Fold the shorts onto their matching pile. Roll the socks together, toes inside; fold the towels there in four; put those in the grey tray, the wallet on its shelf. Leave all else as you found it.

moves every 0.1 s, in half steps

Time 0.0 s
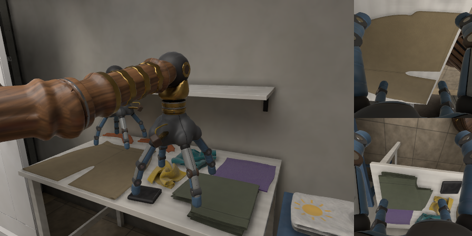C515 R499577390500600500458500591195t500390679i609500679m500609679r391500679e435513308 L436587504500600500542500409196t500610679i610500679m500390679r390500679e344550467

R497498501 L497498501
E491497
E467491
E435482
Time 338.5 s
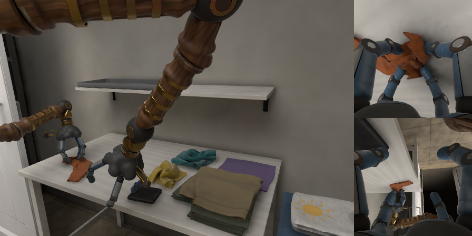C515 R442608439455582535411460480129t500425679i575500679m500575679r425500679e519470365 L356628548516595475404521519055t500539676i535500675m500465676r465500675e303571470

L493484504490496494500t500487496i483500493m500517493r517500493
L493484504492496493500t500506504i508500505m500493505r492500505
Lt500505505i508500507m500492507r491500507
Lt500499504m500493506r493500506
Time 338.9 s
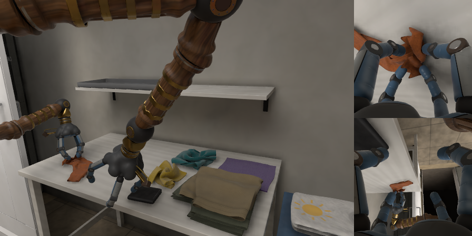C515 R442608439455582535411460480129t500425679i575500679m500575679r425500679e519470365 L356626548520594471405525516053t500538678i535500678m500466678r466500678e303570472

Lt500491501i499500502m500502502r501500502
Lt500495500i496500500m500504500r504500500
Lt500497500i496500500r504500500
Lt500494498i492500497m500509497r509500497
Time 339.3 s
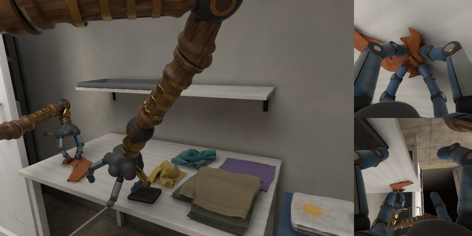C515 R442608439455582535411460480129t500425679i575500679m500575679r425500679e519470365 L356626548520594471405525516041t500530679i531500678m500470679r469500679e303570472

Lt500499500i499500500m500501500r501500500
Li500500501
hold
Lr499500501
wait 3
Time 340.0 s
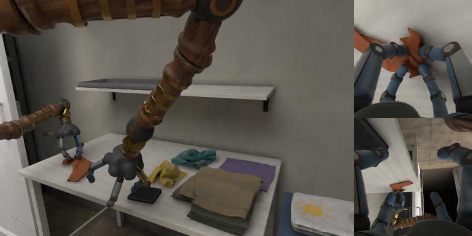C515 R442608439455582535411460480129t500425679i575500679m500575679r425500679e519470365 L356626548520594471405525516040t500530679i530500679m500471679r470500679e303570472

L495486503501496502500t500501500i501500500m500499500r499500500
L492472506504494503500t500507500i507500500m500493500r493500500
L491470505504492503500t500510500i510500500m500490500r490500500
L491474500504492503500
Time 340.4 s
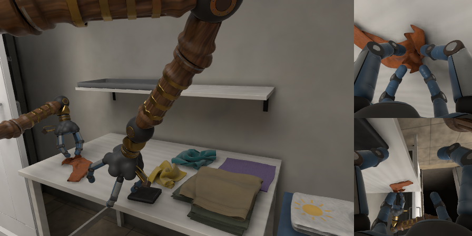C515 R442608439455582535411460480129t500425679i575500679m500575679r425500679e519470365 L355621549519594474404523512051t500536679i535500679m500465679r465500679e302570472

L491478500505492504500
L491480500506490503500
L489484501507490505500
L488488502506488506500
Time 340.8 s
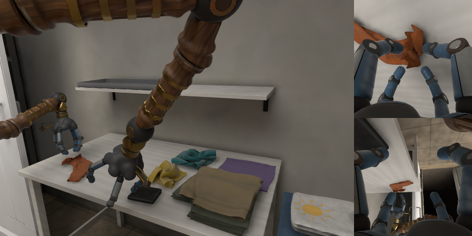C515 R442608439455582535411460480129t500425679i575500679m500575679r425500679e519470365 L353618550519596479402520507060t500540679i540500679m500461679r460500679e301571470

L481492503506486506500
L475494504506484506500
L473494505506482508500
L473494505506484508500
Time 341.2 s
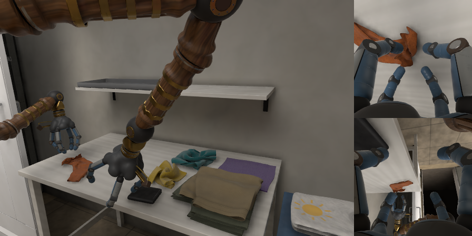C515 R442608439455582535411460480129t500425679i575500679m500575679r425500679e519470365 L348616552515598486401515495060t500540679i540500679m500460679r460500679e300573467

L472500506506488508500
L472504506506490508500
L472512506506490508500
L472518508506492506500
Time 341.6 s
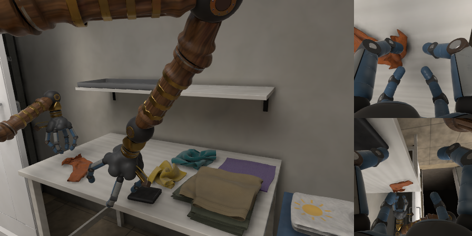C515 R442608439455582535411460480129t500425679i575500679m500575679r425500679e519470365 L342617553510599492401509486060t500540679i540500679m500460679r460500679e299575464

L480520504505494504500
L487522500
L496524497501498502500
L499524498500496500500
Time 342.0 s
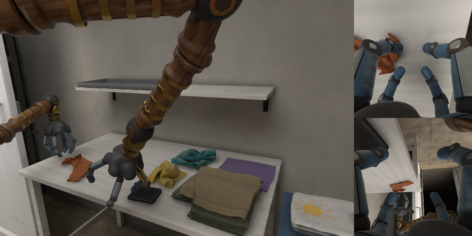C515 R442608439455582535411460480129t500425679i575500679m500575679r425500679e519470365 L339622554509599494402507483060t500540679i540500679m500460679r460500679e298576463

L501518497
L501510497
L501504497
hold
